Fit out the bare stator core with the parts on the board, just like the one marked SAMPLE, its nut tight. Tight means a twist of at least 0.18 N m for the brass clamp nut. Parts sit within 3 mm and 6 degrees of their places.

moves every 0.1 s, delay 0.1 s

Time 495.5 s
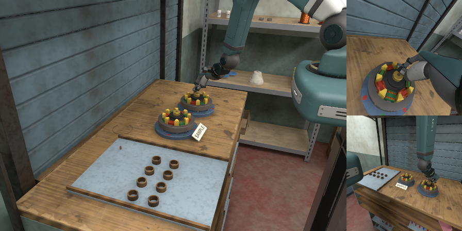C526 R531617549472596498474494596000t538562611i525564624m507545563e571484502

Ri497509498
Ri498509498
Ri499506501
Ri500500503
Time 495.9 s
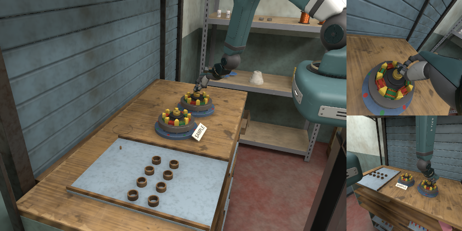C526 R532617548472596498474494596000t538562611i523576622m507545563e571484502

Ri499495502
Ri499496502
hold
Ri499499501
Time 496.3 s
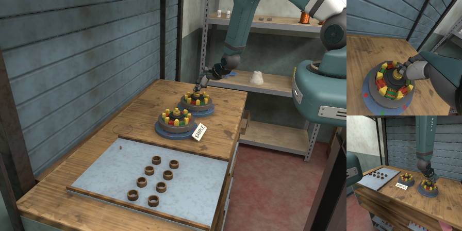C526 R532617548472596498474494596000t538563611i522573625m507545563e571484502

Ri499499500
hold
R500499500t491482509i494502500m500499508
R500491500t481446514i496515500
R500482500500499499500t481438513i495526500
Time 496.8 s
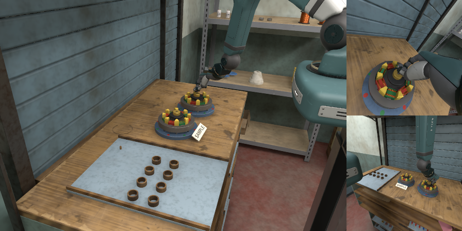C526 R532617548472596498474494596000t537560612i520573625m507544564e571484502

R500474498502496497500t485441504i498527499m499500506
R500469496504491493500t491461497
R499470493506482486500t496482496i500510498
R498473491508475481500t498495499m500500501
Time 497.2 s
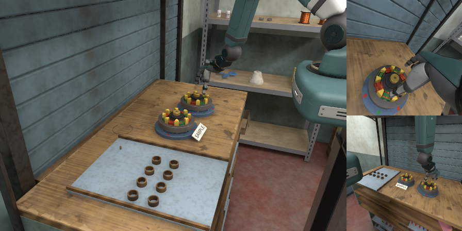C526 R532607547477597499467493594065t517493624i515601625m506543573e574475497

R498475489509471479500
R498477488509472481500
R499481490508477485500
R499487493505483489500
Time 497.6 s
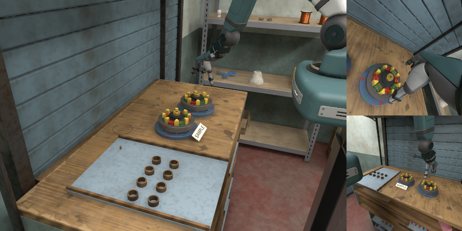C526 R533596544504600509432496573072t515488623i516606624m506543574e577465489

R499494496502491494500
hold
hold
R499500500500500500500
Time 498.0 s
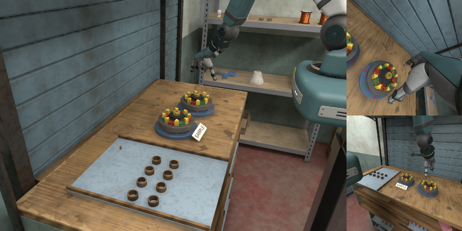C526 R533592542512598515421500561072t515488623i516606624m506543574e578463486

hold
R500500500
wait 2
R505504503499503501500
R511510506499506502500
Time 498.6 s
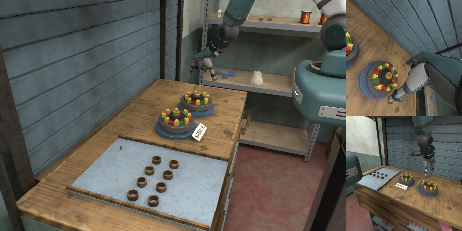C526 R533592542512598515421500561072t515488623i516606624m506543574e578463486

R518518509498509502500
R523523511497511503500
R526525513497512503500
R526526514497513503500
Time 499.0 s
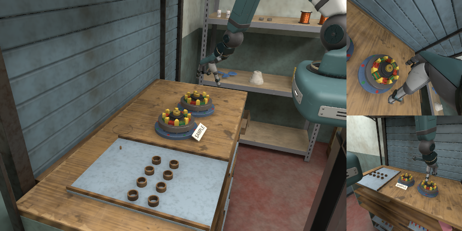C526 R541600546510599510430500572072t515488623i516606624m506543574e578467491

R524527513497512503500
R520527511498510503500
R513527506499506502500
R505525501
